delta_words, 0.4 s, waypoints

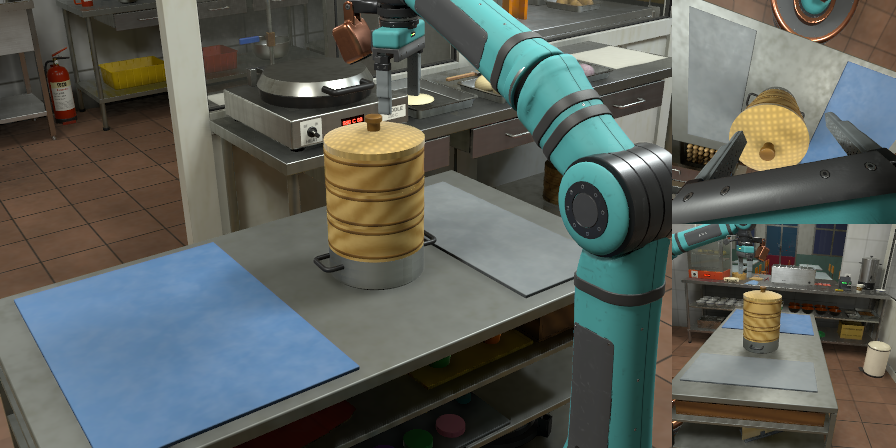R 92 371 1314, 0 100 0, -46 0 -89, 110. Base. Camera 736, -2 42 91, 100 4 0

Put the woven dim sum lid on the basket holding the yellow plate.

done
